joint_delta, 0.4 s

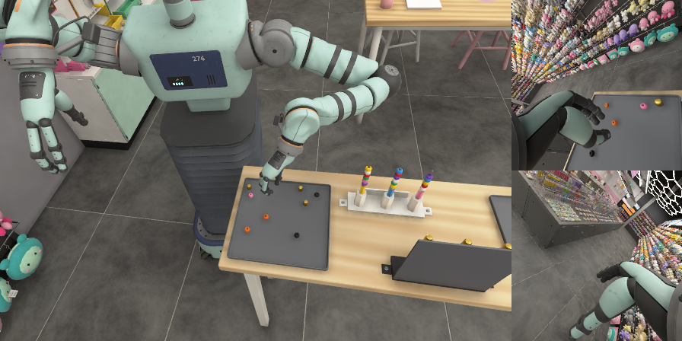R joints 139 56 -90 88 -111 98 -149, 527 -84 1251, 0 0 -100, 100 0 0, 81, tips 13 -10 103, 18 89 104, 3 90 105. L joints 21 73 -15 140 87 -77 38, 376 218 906, 1 1 -100, -73 69 0, 17, tips 13 -25 104, 20 -55 106, 5 -54 105. Torso joints 216. Base. Camera 866 248 1592, -62 -9 -78, -3 100 -9

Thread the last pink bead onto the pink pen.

L539390359526400461497500t500500500i500500500m500500500
